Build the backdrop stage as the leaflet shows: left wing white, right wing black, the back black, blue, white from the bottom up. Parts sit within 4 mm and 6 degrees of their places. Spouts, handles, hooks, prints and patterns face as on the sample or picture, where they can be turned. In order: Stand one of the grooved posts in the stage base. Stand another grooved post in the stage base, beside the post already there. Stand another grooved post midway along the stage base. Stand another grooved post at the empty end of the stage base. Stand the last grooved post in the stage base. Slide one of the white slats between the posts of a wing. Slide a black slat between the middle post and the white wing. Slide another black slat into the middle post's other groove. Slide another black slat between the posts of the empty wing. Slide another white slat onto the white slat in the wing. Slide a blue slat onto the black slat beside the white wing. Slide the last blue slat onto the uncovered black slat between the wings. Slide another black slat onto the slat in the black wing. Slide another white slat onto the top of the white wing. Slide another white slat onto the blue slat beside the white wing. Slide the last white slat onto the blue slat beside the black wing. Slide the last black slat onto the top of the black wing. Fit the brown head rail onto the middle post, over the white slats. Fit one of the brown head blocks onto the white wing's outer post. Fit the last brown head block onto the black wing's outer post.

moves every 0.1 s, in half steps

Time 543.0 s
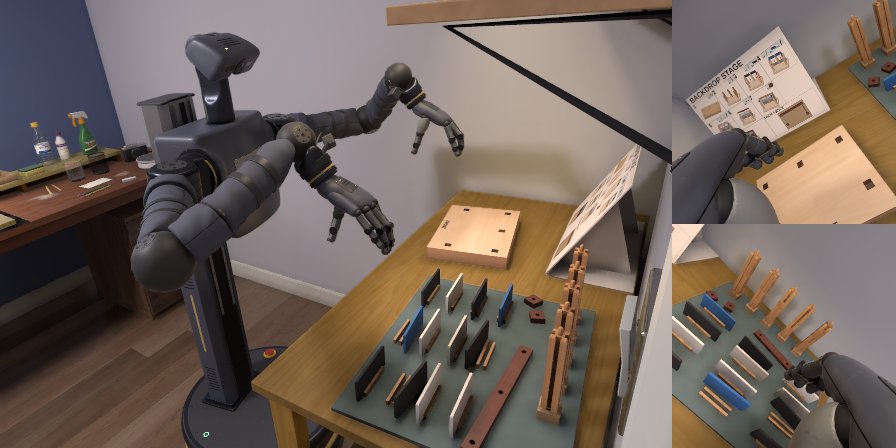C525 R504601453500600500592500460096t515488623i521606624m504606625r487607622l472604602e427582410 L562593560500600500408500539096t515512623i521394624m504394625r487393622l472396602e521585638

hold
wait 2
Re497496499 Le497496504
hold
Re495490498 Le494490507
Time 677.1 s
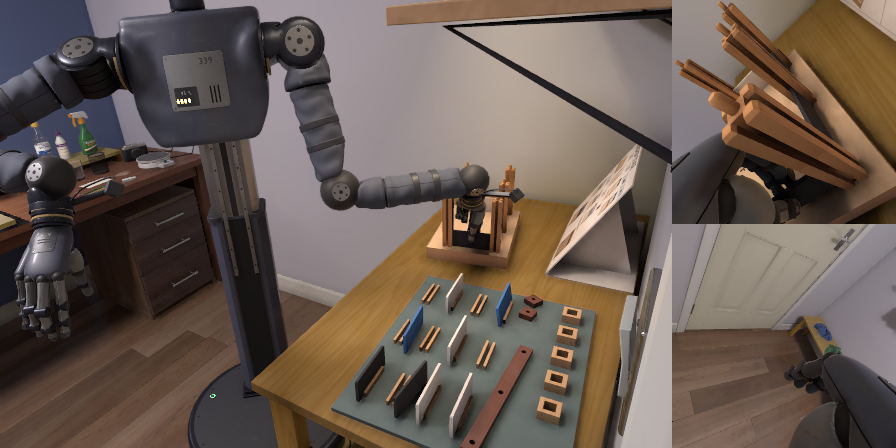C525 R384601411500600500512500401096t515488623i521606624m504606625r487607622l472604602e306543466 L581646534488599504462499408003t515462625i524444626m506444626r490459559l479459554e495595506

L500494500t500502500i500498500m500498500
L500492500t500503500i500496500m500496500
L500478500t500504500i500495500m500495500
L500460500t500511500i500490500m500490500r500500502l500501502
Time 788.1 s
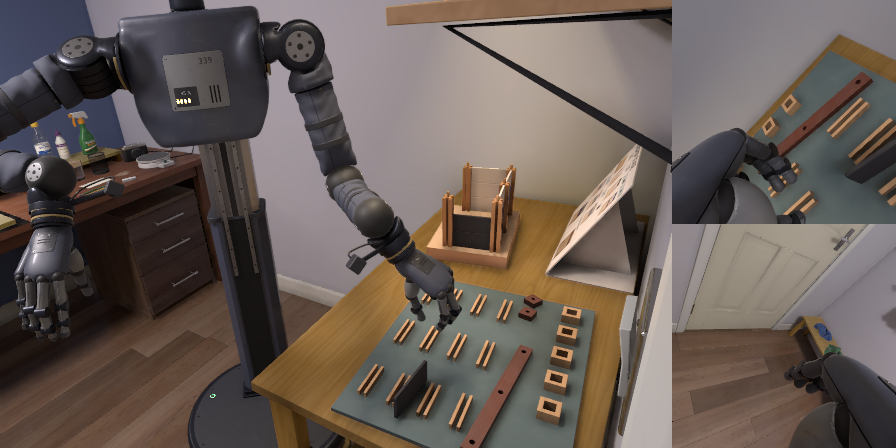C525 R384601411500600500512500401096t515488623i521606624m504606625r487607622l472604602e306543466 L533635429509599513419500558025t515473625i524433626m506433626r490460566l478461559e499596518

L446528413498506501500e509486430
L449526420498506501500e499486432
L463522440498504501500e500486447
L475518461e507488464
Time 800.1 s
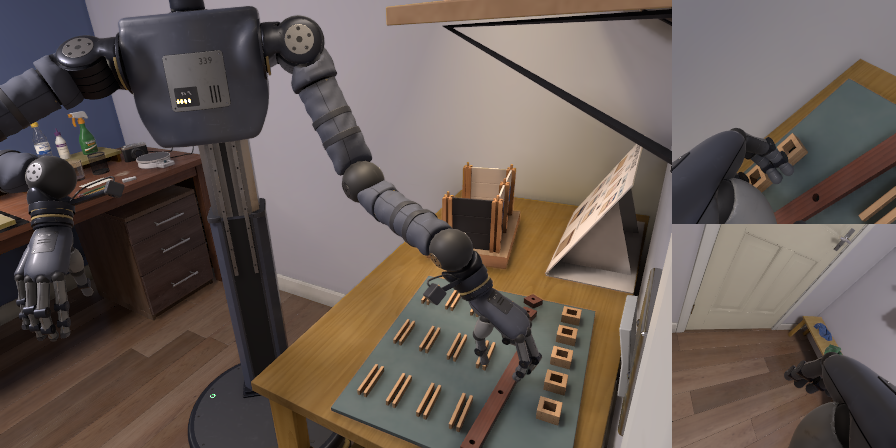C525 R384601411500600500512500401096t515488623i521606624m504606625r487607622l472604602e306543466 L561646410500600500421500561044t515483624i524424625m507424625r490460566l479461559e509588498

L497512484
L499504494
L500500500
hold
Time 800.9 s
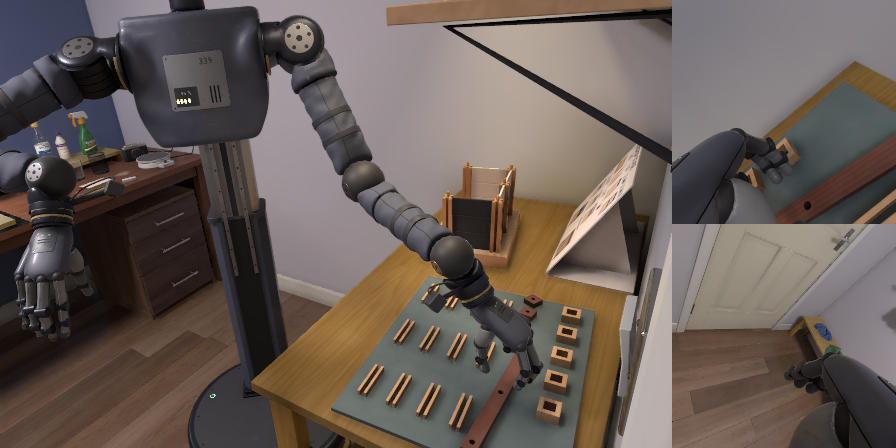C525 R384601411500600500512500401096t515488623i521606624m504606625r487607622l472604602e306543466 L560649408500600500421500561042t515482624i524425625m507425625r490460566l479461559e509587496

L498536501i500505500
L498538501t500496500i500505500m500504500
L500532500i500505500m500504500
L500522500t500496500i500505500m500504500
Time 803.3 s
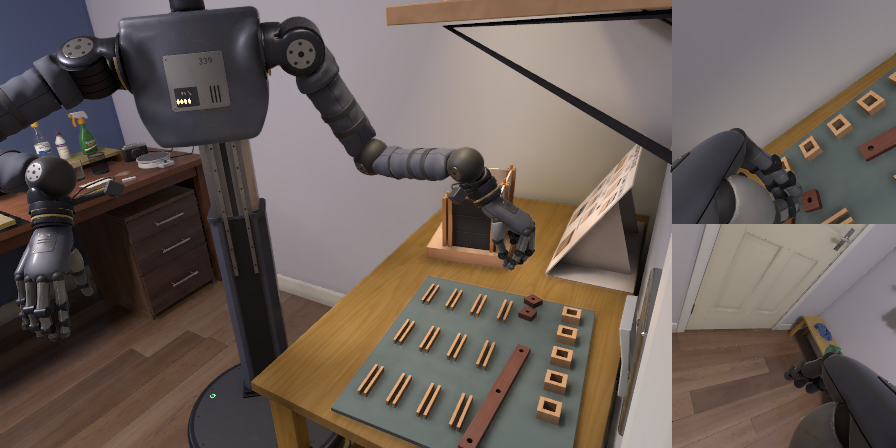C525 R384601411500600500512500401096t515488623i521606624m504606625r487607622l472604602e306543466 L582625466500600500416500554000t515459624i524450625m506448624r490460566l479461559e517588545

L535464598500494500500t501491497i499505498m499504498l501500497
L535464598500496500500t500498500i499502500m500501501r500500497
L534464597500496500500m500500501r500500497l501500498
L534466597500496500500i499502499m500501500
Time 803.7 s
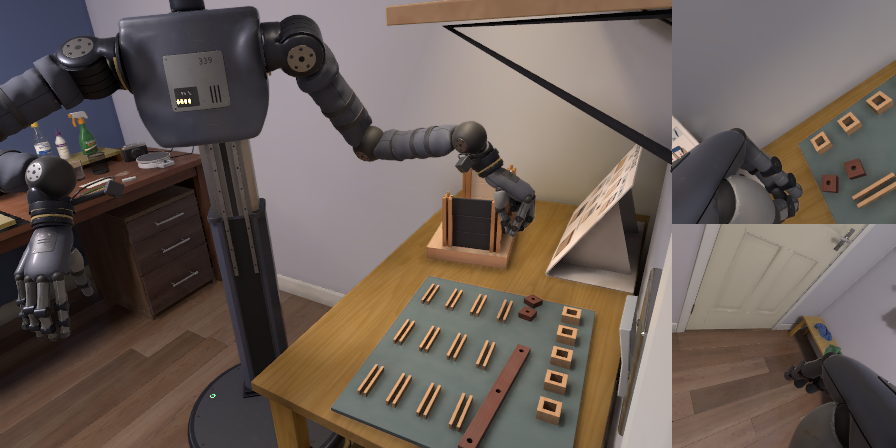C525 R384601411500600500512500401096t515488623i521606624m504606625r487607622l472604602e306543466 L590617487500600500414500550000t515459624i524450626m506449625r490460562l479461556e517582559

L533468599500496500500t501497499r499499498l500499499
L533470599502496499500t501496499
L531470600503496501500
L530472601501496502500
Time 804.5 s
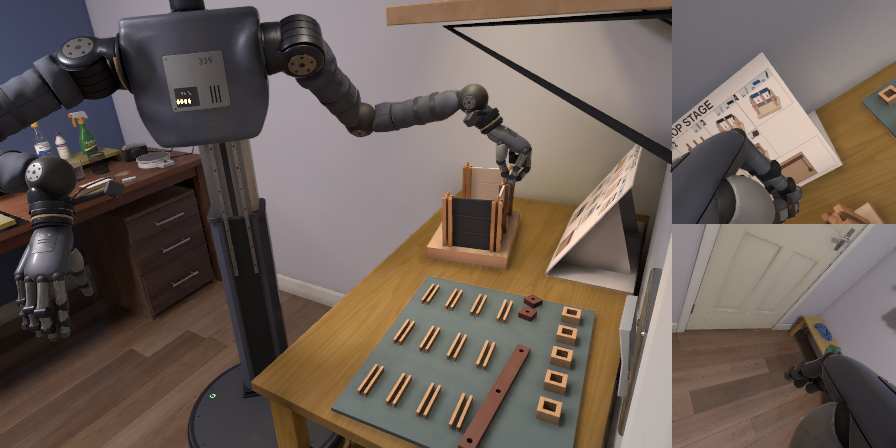C525 R384601411500600500512500401096t515488623i521606624m504606625r487607622l472604602e306543466 L603605531500600500411500546000t514460624i523452625m506449625r490459560l479460555e512571579

L522492604500496500500t501496499
L521496596502496499500i501499500
L518504582502496499500t501496498
L511518552
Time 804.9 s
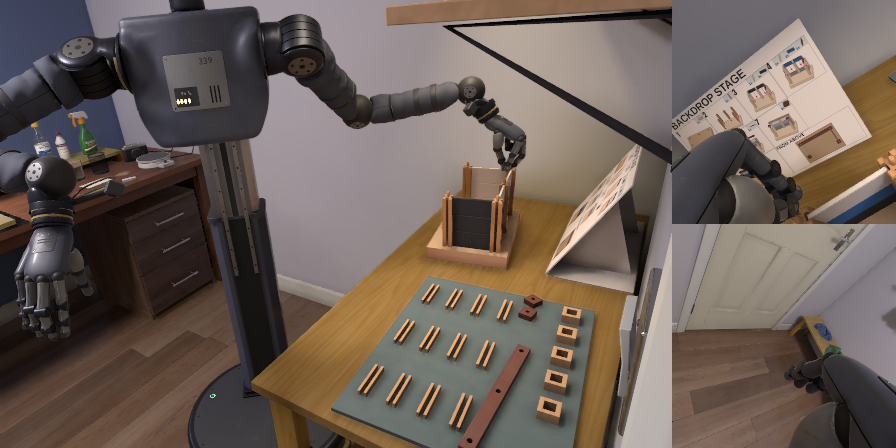C525 R384601411500600500512500401096t515488623i521606624m504606625r487607622l472604602e306543466 L608604552500600500410500543000t514460624i523452625m506449625r490459560l479460555e511566585

L505526524r500500501
L501518506
Lt500496499i500498500
hold
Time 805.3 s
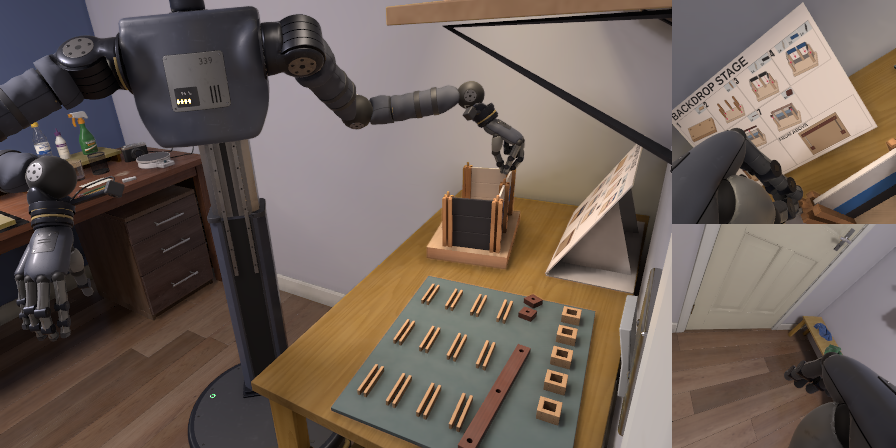C525 R384601411500600500512500401096t515488623i521606624m504606625r487607622l472604602e306543466 L608608555500600500410500543000t514460624i524452625m506450625r490459561l479460555e510567584

Lr500500499
L499498498i501496501
L498484492t500503500i502491502m501494501r500500501l500500501
L493470481t500515501i503481502m500488501r500500502l500500502
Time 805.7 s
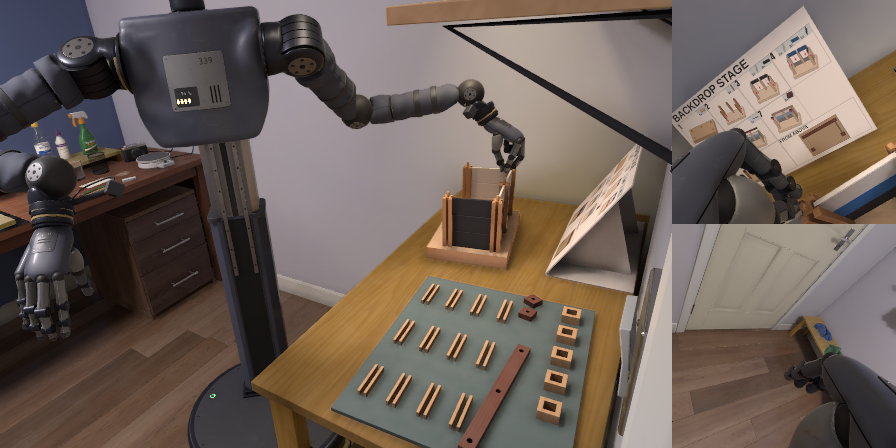C525 R384601411500600500512500401096t515488623i521606624m504606625r487607622l472604602e306543466 L608606554500600500410500543000t514461624i524449626m506447625r490459561l479460556e510567585

L483470450t500524501i502475501m500476502l500500503
L472484422500502500500t501520500i500479499m500480500r500500502l500500502
L466502403500504500500i499487498r500500502l500500502
L465516397498506501500r500500502
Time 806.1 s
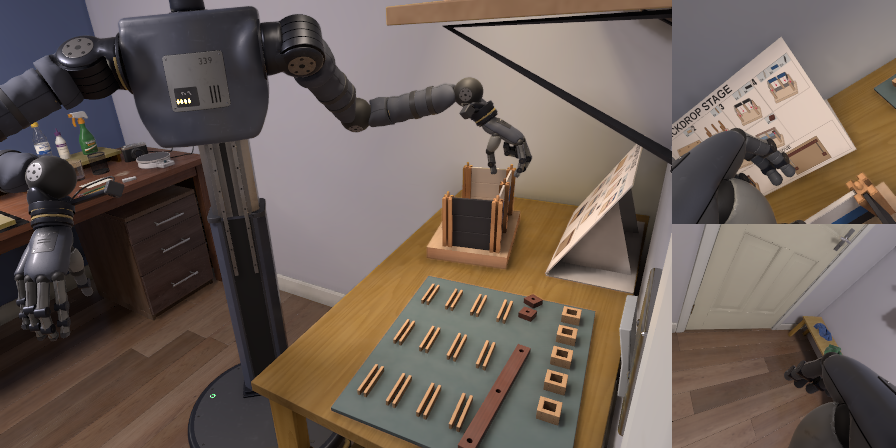C525 R384601411500600500512500401096t515488623i521606624m504606625r487607622l472604602e306543466 L602604537501600500411500545043t515483624i525425626m506425625r490459564l478460558e510569583

L466522394498506501500t500501500i499498500r500500502l500501501
L467524396500504500500i499500500
L465524397500504500500t500499500
L464524395500506500500
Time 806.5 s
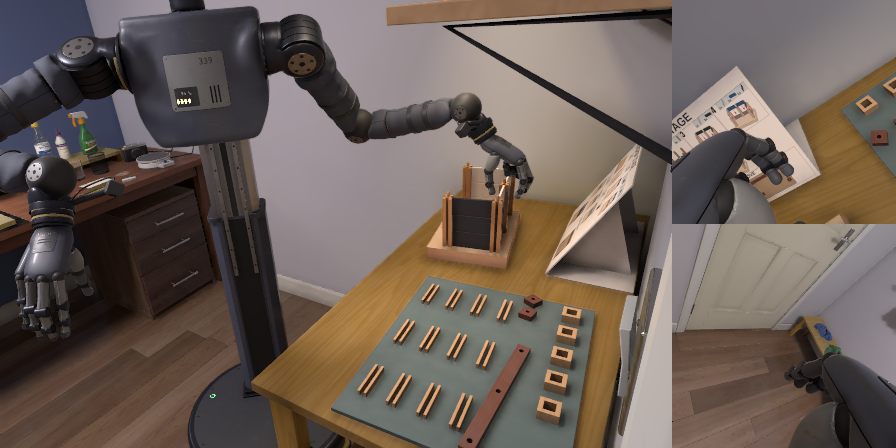C525 R384601411500600500512500401096t515488623i521606624m504606625r487607622l472604602e306543466 L594609514500600500412500548044t515483624i524424625m506424625r490459565l478461559e511575576

L464524395
L465524397498504501500
L467526396498506501500
L467526396500506500500
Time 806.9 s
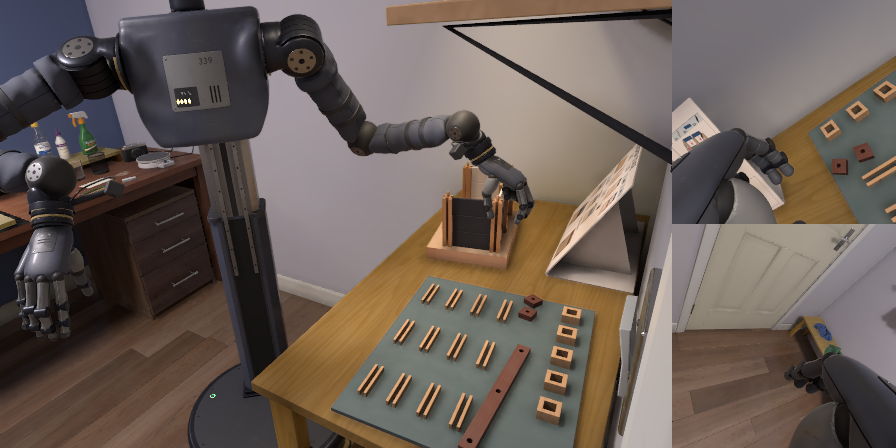C525 R384601411500600500512500401096t515488623i521606624m504606625r487607622l472604602e306543466 L587615491500600500414500551043t515483624i524424625m506424625r490459565l478461559e514581565

L465528397500504500500
L465528397500504500500
L465528397500506500500
L466530399498506501500
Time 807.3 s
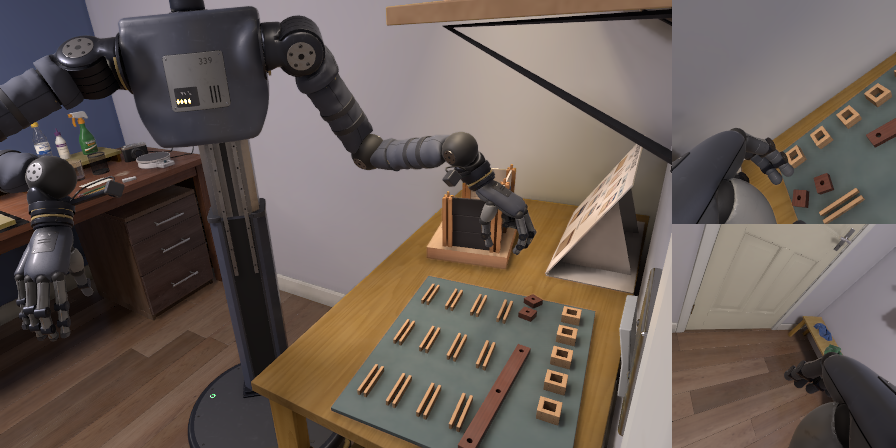C525 R384601411500600500512500401096t515488623i521606624m504606625r487607622l472604602e306543466 L579621469500600500416500554043t515483624i524424625m506424625r490459565l478461559e516587551

L468532398498504501500
L468532398500504500500
L468534398
L467536401500504500500
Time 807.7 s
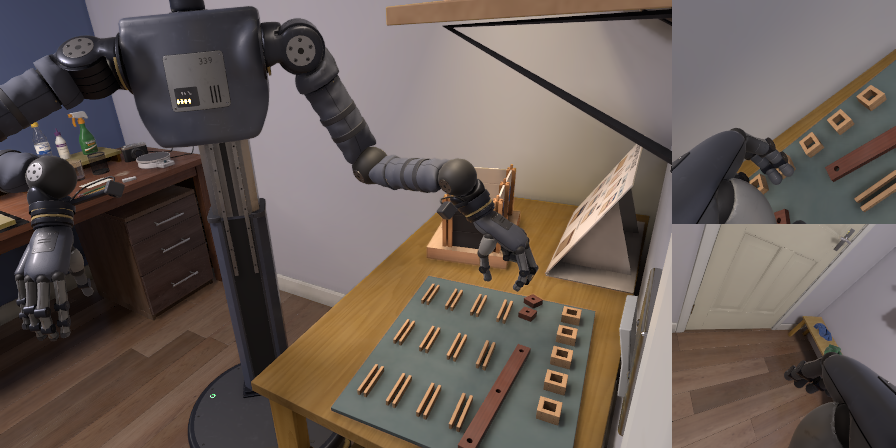C525 R384601411500600500512500401096t515488623i521606624m504606625r487607622l472604602e306543466 L572628447500600500417500556043t515483624i524424625m506424625r490459565l478461559e515591534

L467540401
L469542402497504499500
L472546403497504499500
L473546404500504500500
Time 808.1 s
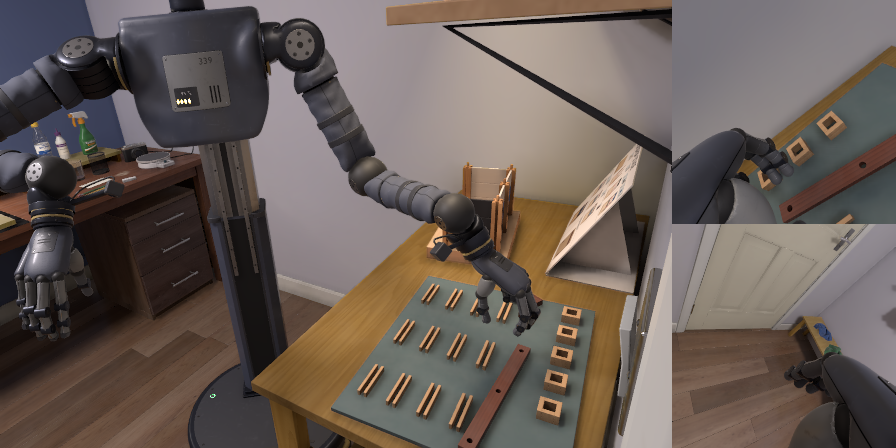C525 R384601411500600500512500401096t515488623i521606624m504606625r487607622l472604602e306543466 L565638425500600500419500559043t515483624i524424625m506424625r490459565l478461559e513591516

L471546405500504500500
L475544413498506501500
L479538437
L489528463
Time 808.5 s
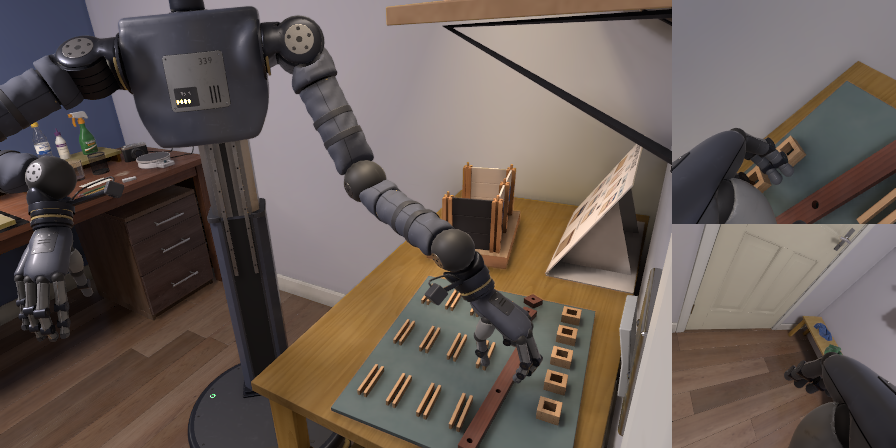C525 R384601411500600500512500401096t515488623i521606624m504606625r487607622l472604602e306543466 L560647409499600500421499561043t515483624i524424625m506424625r490459565l478461559e510588498

L495516485499500498500
hold
hold
hold
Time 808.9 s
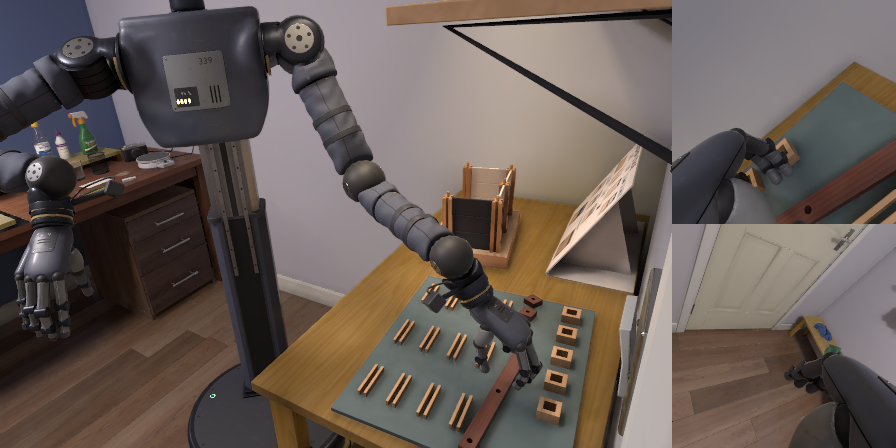C525 R384601411500600500512500401096t515488623i521606624m504606625r487607622l472604602e306543466 L560648408500600500421500561043t515483624i524424625m506424625r490459565l478461559e509587496

L497514504497498499500t500496500i500504500m500504500
L496528506496498497500t500495500i500505500m500505500
L494540507i500505500m500505500
L497540504499500498500t500496500i500503500m500503500
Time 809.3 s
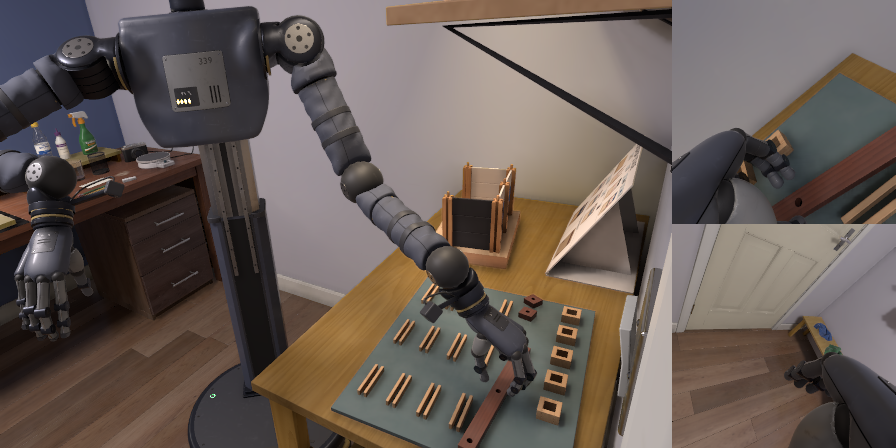C525 R384601411500600500512500401096t515488623i521606624m504606625r487607622l472604602e306543466 L559655409501600498421502561034t515478624i524429625m506429625r490459565l478461559e508588497

L498534501t500497500l501500500
L500522500t500498500i500501500m500501500
L500510500t500497499i500502499m500503499
Lt500499500i500501500m500501500
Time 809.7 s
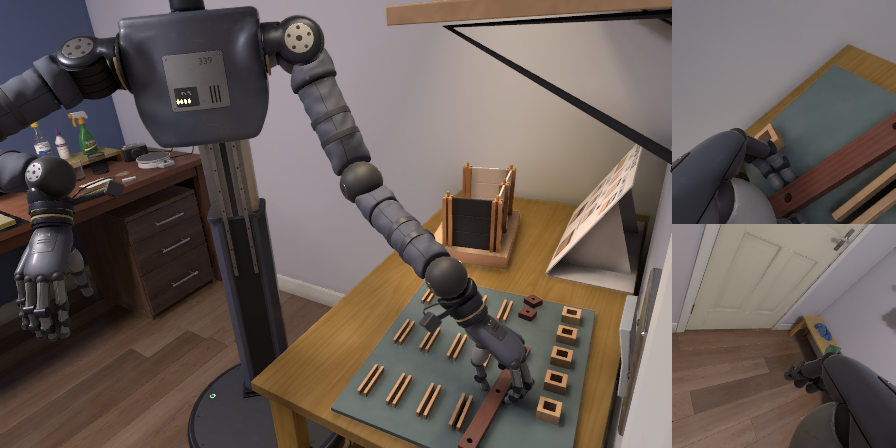C525 R384601411500600500512500401096t515488623i521606624m504606625r487607622l472604602e306543466 L559658409502600498421502561029t515475624i524431625m506432625r490459565l479461559e508587495

hold
L500502500t500501501
Lt500497500i500503500m500504500
Lt500495500i500505500m500505500
Li500505500m500505500
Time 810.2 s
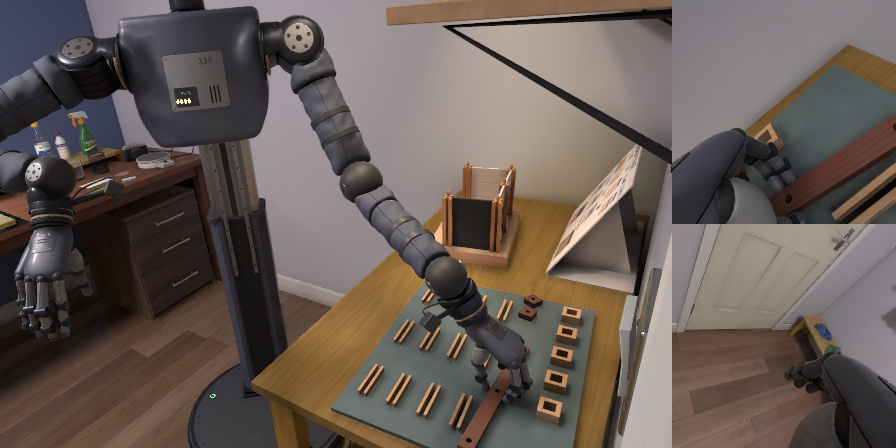C525 R384601411500600500512500401096t515488623i521606624m504606625r487607622l472604602e306543466 L559658409501600498421502561025t515474625i524435625m506435625r490459565l479461559e508587495

Lt500494500i500505500m500499500
Lt500498500i500505500m500498500
Lt501495499i500501499m500502499
Lt501490498i499503499m500506499r500500499l500500499
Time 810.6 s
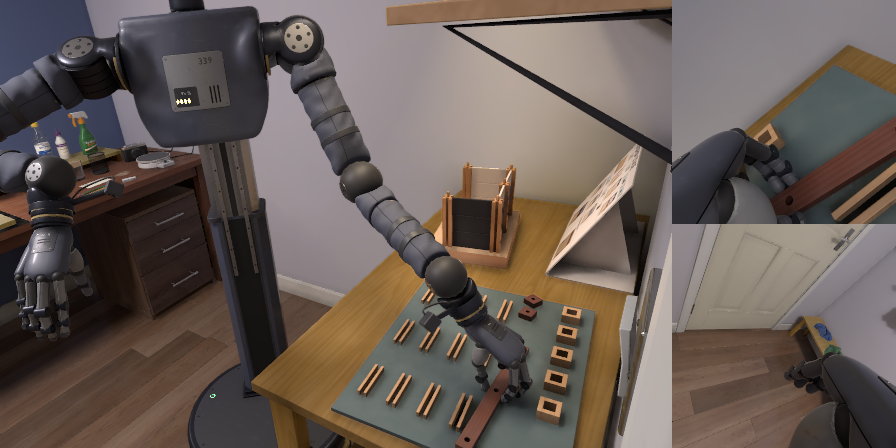C525 R384601411500600500512500401096t515488623i521606624m504606625r487607622l472604602e306543466 L559658409501600498421502561023t515474625i524437625m506435625r490459565l479461559e508587495

Lt502485496i499505498m500508498r500500497l500500497
Lt502485496l501500497
Lt501484496i499506498m499506498r500500497
Lt501485496r500500497l501499498
Ll500500498
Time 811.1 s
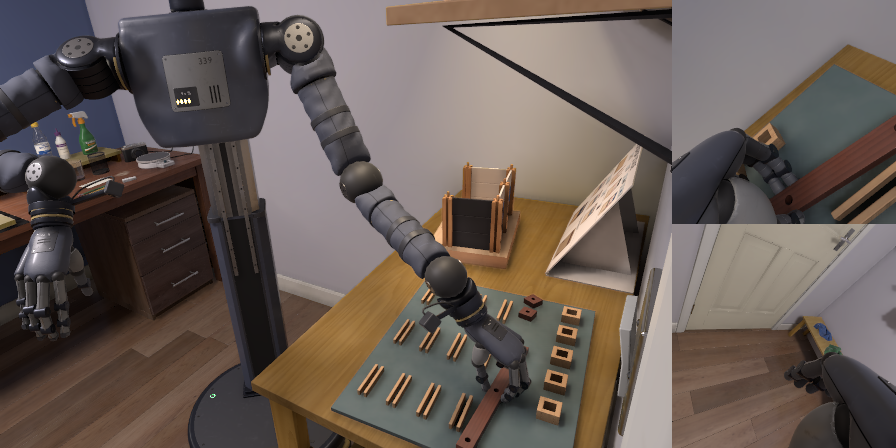C525 R384601411500600500512500401096t515488623i521606624m504606625r487607622l472604602e306543466 L559658409501600498421502561021t515473625i523437625m506437625r490459562l479460556e508587495

Lm500506498r500500497l500500498
Ll500500498
Lr500499497l500499498
L503500501
L503492501
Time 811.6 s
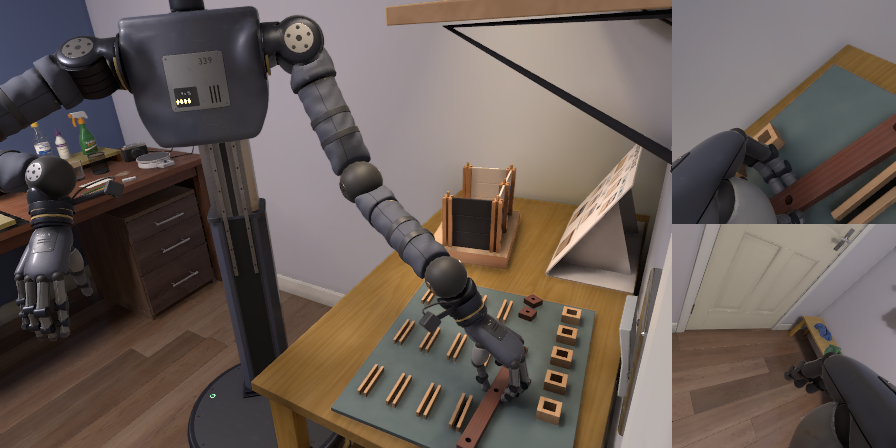C525 R384601411500600500512500401096t515488623i521606624m504606625r487607622l472604602e306543466 L559658409501600498421502561020t515472625i523437625m506437625r490459558l479460553e508588495

L501480502r500499498l500499499
L500474500
L500474500
L500482500
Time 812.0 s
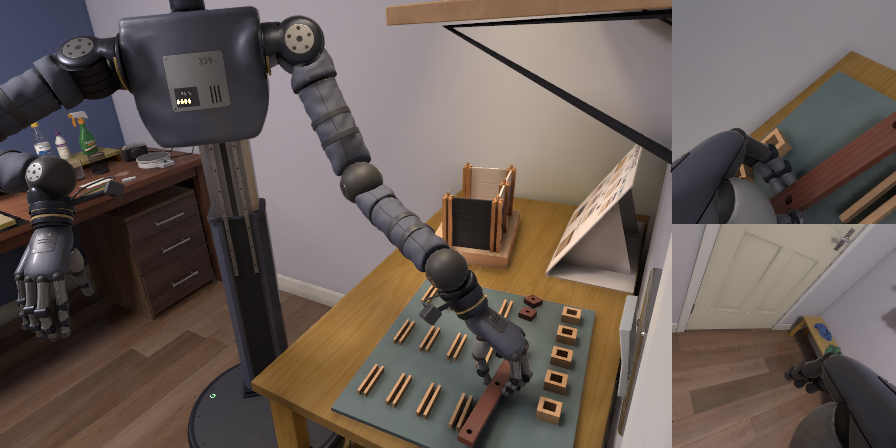C525 R384601411500600500512500401096t515488623i521606624m504606625r487607622l472604602e306543466 L559654409502600498420502561020t515472625i523437625m506437625r490458556l478459552e508588497

hold
hold
hold
L500480500
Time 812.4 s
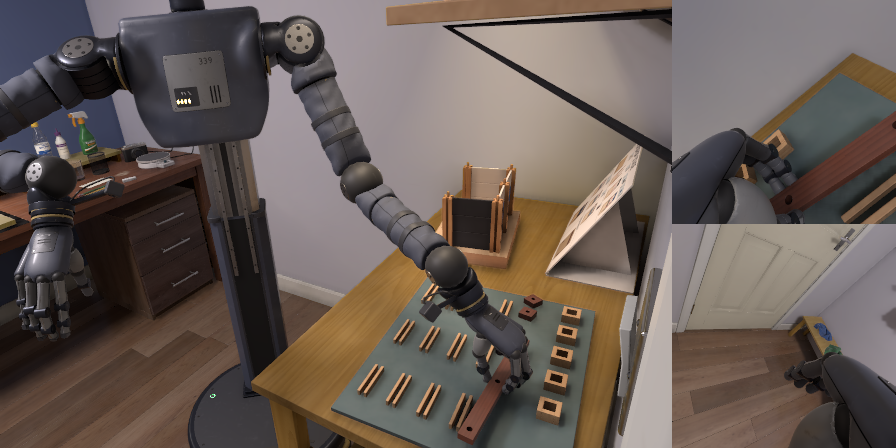C525 R384601411500600500512500401096t515488623i521606624m504606625r487607622l472604602e306543466 L559653409502600498420502561020t515472624i523437625m506437625r490458556l478459551e508588497

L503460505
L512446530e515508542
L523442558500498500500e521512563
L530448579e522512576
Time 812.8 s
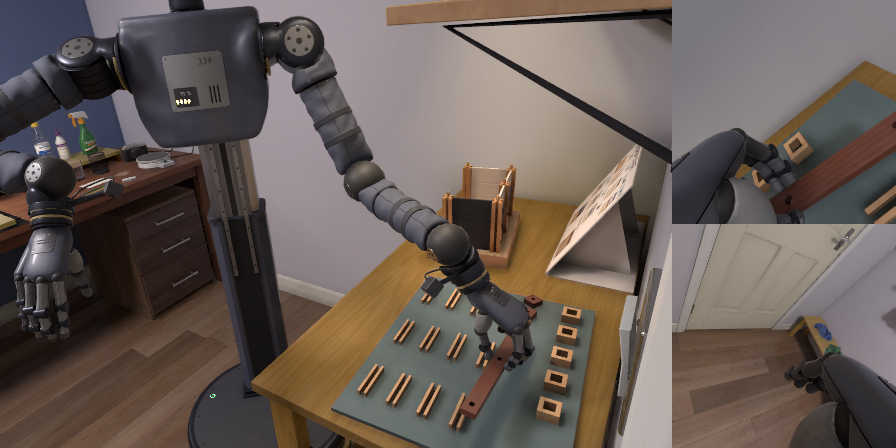C525 R384601411500600500512500401096t515488623i521606624m504606625r487607622l472604602e306543466 L562643415502600498420503560020t515472624i523437625m506437625r490458556l478459551e510590505

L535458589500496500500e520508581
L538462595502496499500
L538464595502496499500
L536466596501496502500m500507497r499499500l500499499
